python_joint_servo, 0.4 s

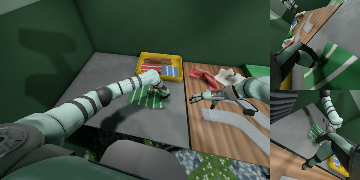R joints 52 78 -57 109 127 -61 -35, 426 -242 922, 0 0 -100, 15 99 0, 81, tips 13 -10 103, 18 89 104, 4 90 105. L joints 58 11 -49 59 93 -71 -29, 503 -66 800, -1 -1 -100, -3 100 -1, 5, tips 14 -30 105, 17 -41 100, 2 -55 106. Torso joints 265. Base. Head 14 49. Camera 122 18 1382, 56 16 -81, 25 -97 -3
right.servo_j([0.906, 1.367, -0.990, 1.907, 2.213, -1.062, -0.613])
right.gripper.move(0.081)
right.move_thumb(0.013, -0.010, 0.103)
right.move_index(0.018, 0.089, 0.104)
right.move_middle(0.004, 0.090, 0.105)
left.servo_j([1.012, 0.200, -0.861, 1.033, 1.626, -1.237, -0.504])
left.gripper.move(0.005)
left.move_thumb(0.014, -0.030, 0.105)
left.move_index(0.017, -0.041, 0.100)
left.move_middle(0.002, -0.055, 0.106)
torso.move(0.265)
base.move(0.000, 0.000, 0.000)
head.move(0.250, 0.848)

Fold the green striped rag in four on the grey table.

right.move_thumb(0.013, -0.010, 0.104)
right.move_index(0.018, 0.089, 0.105)
left.servo_j([1.013, 0.199, -0.860, 1.032, 1.627, -1.239, -0.504])
left.gripper.move(0.003)
left.move_thumb(0.013, -0.030, 0.104)
left.move_index(0.018, -0.044, 0.102)
left.move_middle(0.004, -0.052, 0.105)
head.move(0.248, 0.848)
